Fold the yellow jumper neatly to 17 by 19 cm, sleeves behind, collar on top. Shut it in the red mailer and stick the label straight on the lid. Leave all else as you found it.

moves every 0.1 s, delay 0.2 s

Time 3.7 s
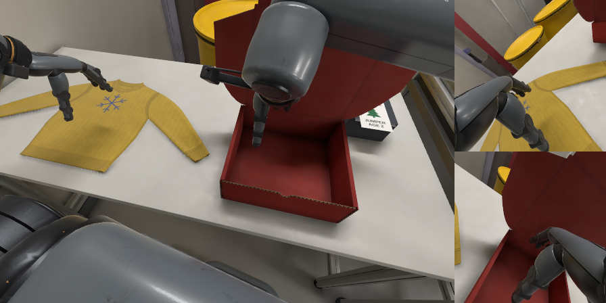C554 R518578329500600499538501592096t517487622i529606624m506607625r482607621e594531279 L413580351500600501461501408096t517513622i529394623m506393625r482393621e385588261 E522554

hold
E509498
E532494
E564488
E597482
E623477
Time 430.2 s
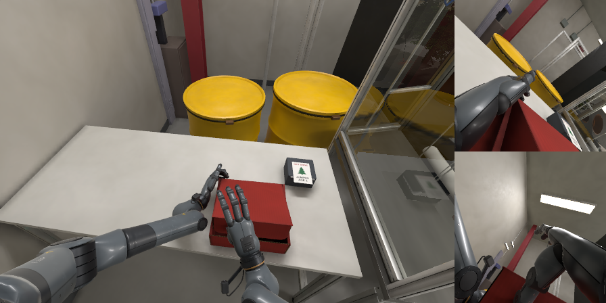C546 R496638326464525590491403523096t517463606i532630606m506631607r480630604e584619227 L501668373597509523523496403000t567405579i527419604m506415611r484421605e418611282 E507546

R500501502
R500503502t499501501
R500504501
R500505500
R500506500
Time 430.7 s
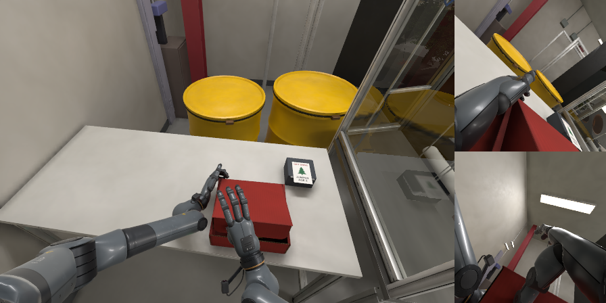C546 R496639326464525590491403523096t517463606i532630606m506631607r480630604e584619227 L501668373597509523523496403000t567405579i527419604m506415611r484421605e418611282 E507546

R499506501
R499506501
R500505501
R500505501
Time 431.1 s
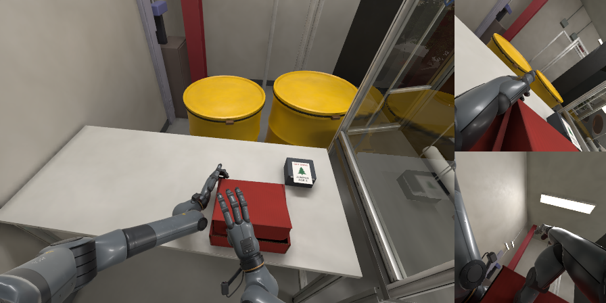C546 R496642325464525590491403523096t516463606i532630606m506631607r480630604e583620228 L501668373597509523523496403000t567405579i527419604m506415611r484421605e418611282 E507546

R500506501
R500506501
R500506501
R499506501
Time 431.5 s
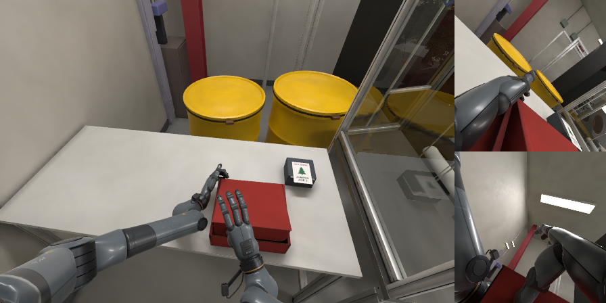C546 R496644325464525590492403523096t517463606i532630606m506631607r480630604e582620228 L501668373597509523523496403000t567405579i527419604m506415611r484421605e418611282 E507546

R499505501
R500504501
hold
R500501502
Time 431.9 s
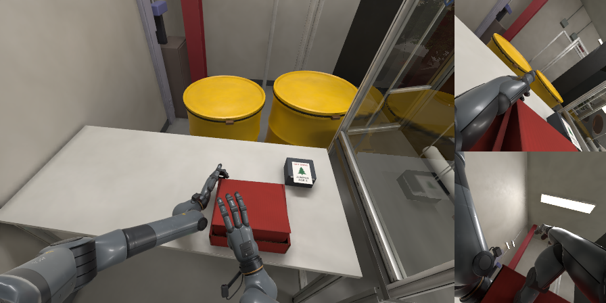C546 R496647325464525590491403523096t516463606i532630606m506631607r480630604e582620229 L501668373597509523523496403000t567405579i527419604m506415611r484421605e418611282 E507546

hold
Rt500501501
hold
R500499498
R499499493
R499496492 Lr500504500
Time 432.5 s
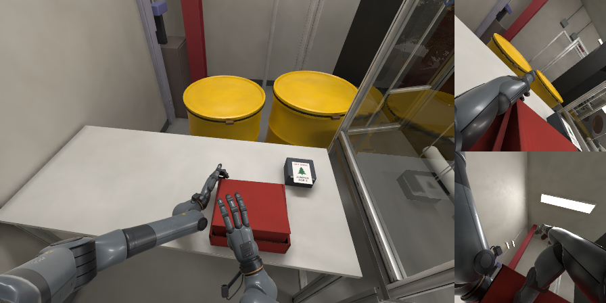C546 R496647325464525590491403523096t517463606i532630606m506631607r480630604e582620228 L501668373597509523523496403000t567405579i527419604m506415611r484421605e418611282 E507546

R500492493500500500500 Lr500503500
R502488494498500499500 L500500501
R505485496496500498500 L499499503r500499500
R508481500495500498500t500500499e512493488 L498498505499500501500
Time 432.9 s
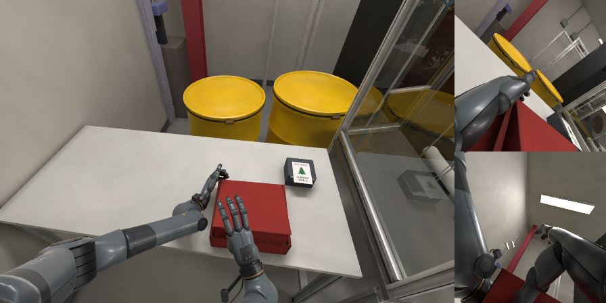C546 R496645321465525590491403523096t517463607i532630606m506631607r480630604e584619225 L501668373597509523523496403000t567405579i527419604m506415611r485424605e418611282 E507546

R510480504495500498500t500499499 L496498507498500502500r500497500
R511482508494500497500 L494497510498500502500
R513484512493500497500 L492496511498500502500
R514488515493500497500 L488493511498500502500
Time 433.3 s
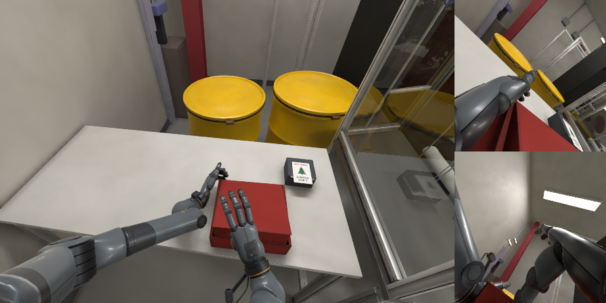C546 R500637322466533588488406531096t517464607i532630606m506631607r480630604e588617219 L500667376597511523523494403000t567405579i527419604m506415611r484423605e417610283 E507546

R515493517493500497500 L485492509498500503500
R514498518493500497500 L480489508497500503500
R512503518493500498500e496502500 L477488507497500503500
R509506516495500498500 L474486506497500503500
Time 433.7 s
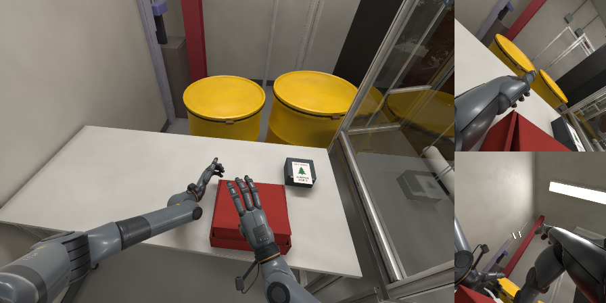C546 R506633329467544584484410541096t517463606i532630606m506631607r480630604e587616215 L494665380596515522524492403000t567405579i527419604m506415611r484422605e412608283 E507546

R508508513496500498500 L472485504497501504500
R506511508496500498500 L471484501497501504500
R503513503496500499500 L472483498497500503500
R502513500 L473484495497500503500
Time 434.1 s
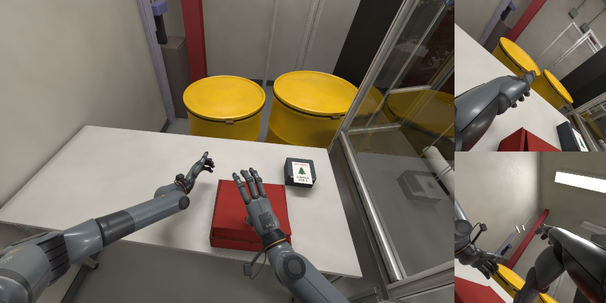C546 R510637335469551580481414547096t517463606i532630606m506631607r480630604e587617217 L483659382595522521524488404000t567405579i527419604m506415611r484422605e403603280 E507546

R501514498 L474483494498501503500
R500515497 L477484493498501502500e490503477
R500515498e495502498 L480486493498500502500e495509473
R500512498e496502500 L483488491498500502500e494505478
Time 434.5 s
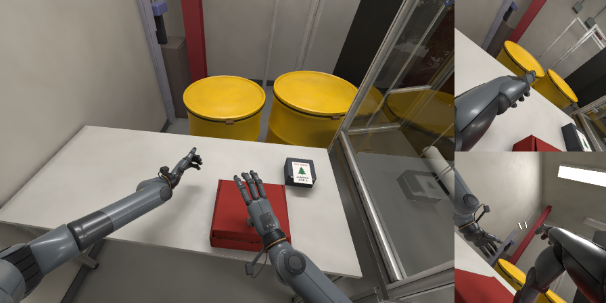C546 R511643335469554579480416550096t517463606i532630606m506631607r480630604e586617218 L471652381594527520524486404000t567405579i527419604m506415611r484422605e396603271 E507546

R500511498e499501502 L487489492498500502500e492499486
Re501500503 L493494495499500501500
R500503500
hold
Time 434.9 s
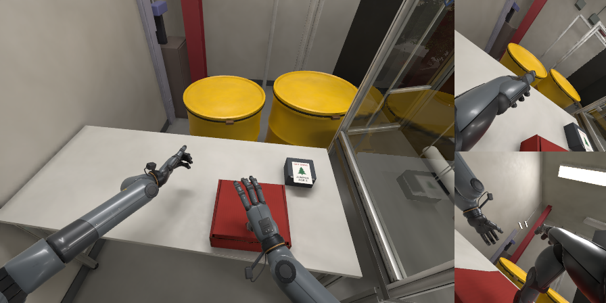C546 R511648334469554579480416550096t517463606i532630606m506631607r480630604e585618218 L464648377593530519525483405000t567405579i527419604m506415611r484422605e394604264 E507546

hold
hold
hold
L500500499
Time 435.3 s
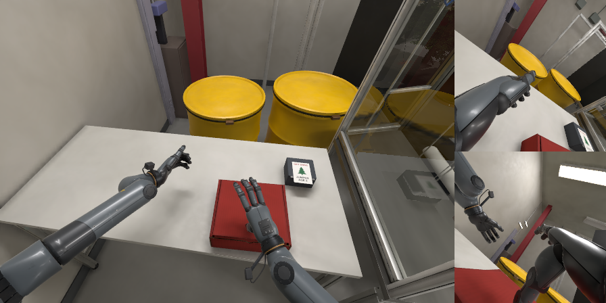C546 R511648334469554578480416550096t517463606i532630606m506631607r480630604e585618218 L464647377593530519525483405000t567405579i527419604m506415611r484422605e394604264 E507546

L500500498
Rt501499499
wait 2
R500501500
R500503500
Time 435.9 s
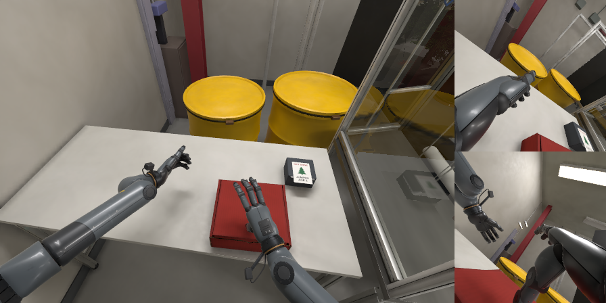C546 R511648334469554579480416550096t517463606i532630606m506631607r480630604e585618218 L464647377593530519525483405000t567405579i527419604m506415611r484422605e394604264 E507546

R500505500t500499499
R500505500
R500505500
R500505500
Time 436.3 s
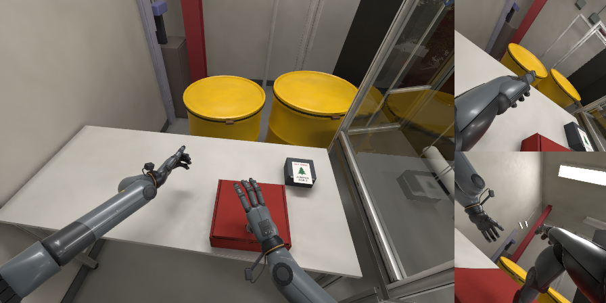C546 R511649334469554578480416550096t517463606i532630606m506631607r480630604e586618219 L464647377593530519525483405000t567405579i527419604m506415611r484422605e394604264 E507546

R500505501t499499499
R500504501
R500504500
R500504500
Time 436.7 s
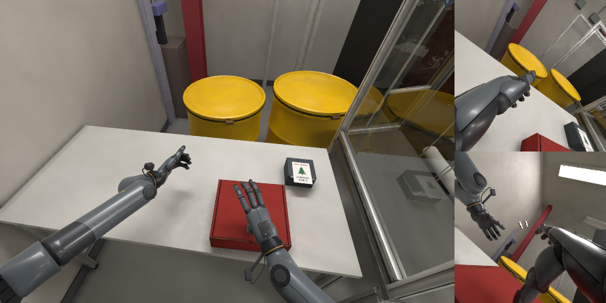C546 R511651334469554578480416550096t517463606i532630606m506631607r480630604e586618220 L464647377593530519525483405000t567405579i527419604m506415611r484422605e394604264 E507546

R500503500
hold
hold
R501496500500501500500
R502492500t500502502i500497503m500497503r500497502
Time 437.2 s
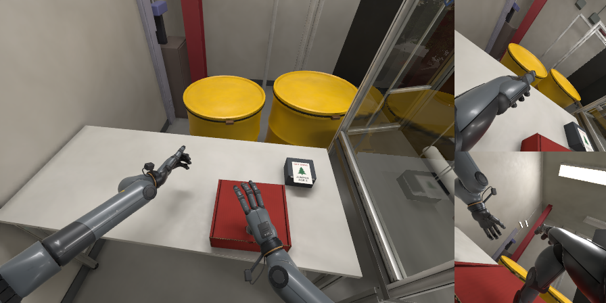C546 R511652334469554578480416550096t517463606i532630606m506631607r480630604e586618220 L464647377593530519525483405000t567405579i527419604m506415611r484422605e394604264 E507546

R504490500501501500500i500499501m500499500
R506489499501501499500t500505504i500497502m500498501r501495505
R508489499500502500500i500496504m500496504
R511489500t500504502i499496504m500496504r500496504
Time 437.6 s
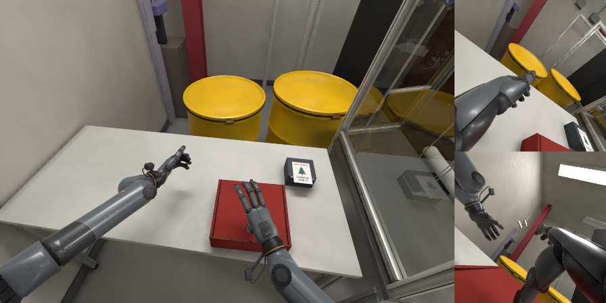C546 R512649334470553579481416550096t517464608i532628608m506630608r480628606e586617217 L464647377593530519525483405000t567405579i527419604m506415611r484422605e394604264 E507546

R514489500500502500500t500503503i499496504m500496504r501495503e506495493
R518490500500503500500t500504504i499494504m500495504r501494504
R521491500t500504505i499494505m500495504r501494504
R524492500500502500500t500504504i499494504m500495504
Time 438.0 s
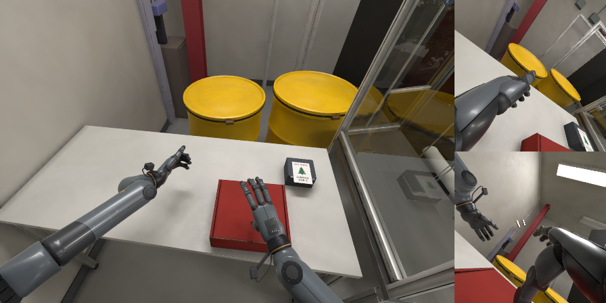C546 R517645334473554580482416551096t517469611i531624612m506625613r480623611e587616213 L464647377594530519525483405000t567405579i527419604m506415611r484422605e394604264 E507546

R527494501500503500500t500503502i499495504m500495504r500496503
R530496501500503500500t500506502i499494504m500495504r500496503
R532498501500503500500t500509504i499495504m500494504r500496503
R534500502500503500500t500509504i499493504m500494504r501495503
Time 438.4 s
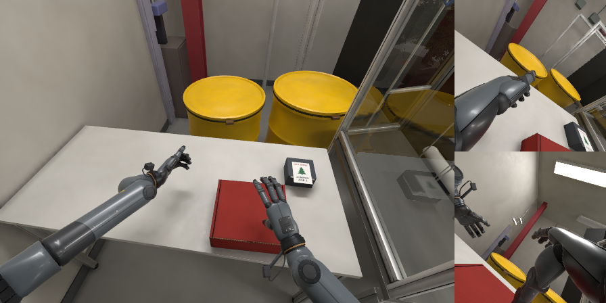C546 R528642334476554581484416552096t517474616i530617617m506619618r481617615e592612210 L464647377593530519525483405000t567405579i527419604m506415611r484422605e394604264 E507546

R535502504500503500500t500508503i499493503m500494503r501495503
R536504504500503500500t500506503i499492504m500494503r501495503
R536506505500503500500m500494503r500495503e517487504
R535509505500503499500t500503502m500495502r501495502e516488506
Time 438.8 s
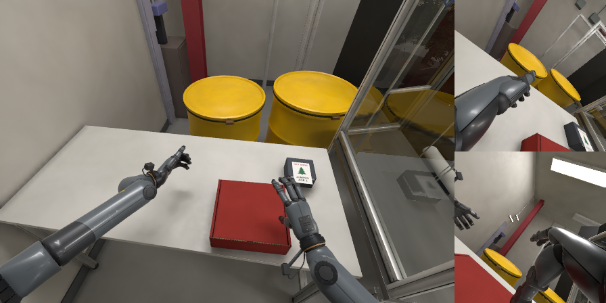C546 R543642335479554581487416553096t517484620i529609622m506612622r482611619e598607209 L464647377593530519525483405000t567405579i527419604m506415611r484422605e394604264 E507546

R534511506500503499500t500505502i500497501m500495501r501494501
R532513507500503500500i500497501m500495500r500495500
R529514508500504500500m500495500r500495500
R527515509500504500500t499505501i499493500m500495500r500496500
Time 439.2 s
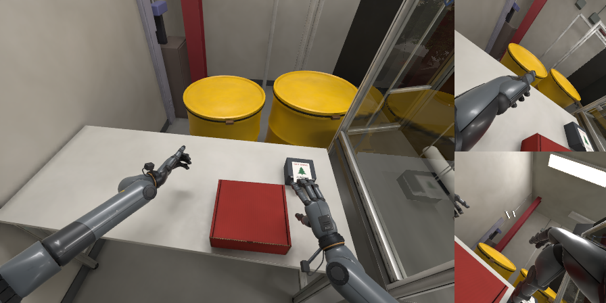C546 R558646337483555582488416553096t517489622i529604624m506606624r482604621e604602212 L464647377593530519525483405000t567405579i527419604m506415611r484422605e394604264 E507546

R524516510500503500500t499507500m500494500r500495500
R521517511500503500500m500495500r500495500
R518518511499503500500t500505500i500495500m500495500r500495500
R515517511499503500500t500506500i499494500m500495500r500495500
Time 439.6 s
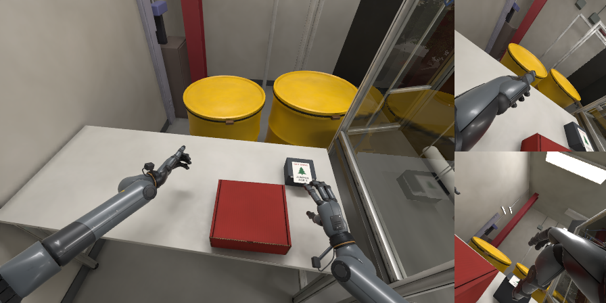C546 R570653342486554583491416554085t517496624i528596625m506599624r483599621e605603217 L464647377593530519525483405000t567405579i527419604m506415611r484422605e394604264 E507546

R511517512500503500500t500507500i499494500m500495500r500495500
R509517513500503499500i499495500m500495500r500495500
R506516513500503499500t500506500i500495500m500495500r500495500
R504516513499503500500t500506500i499494500m500495500r500495500
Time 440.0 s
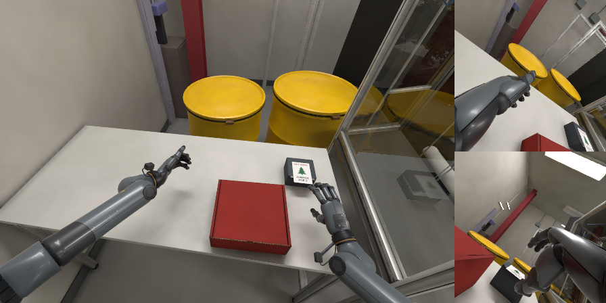C546 R576660347490554583493416554072t517503623i528590624m506593624r483592621e603606223 L464647377593530519525483405000t567405579i527419604m506415611r484422605e394604264 E507546

R503514513499503500500i499494500m500495500r500495500
R501513513500503500500t500505500i499494500m500495500r500495500
R500511512500503500500t500505500i500495500m500495500r500495500
R499510512i500495500m500493500r500495500e493505514
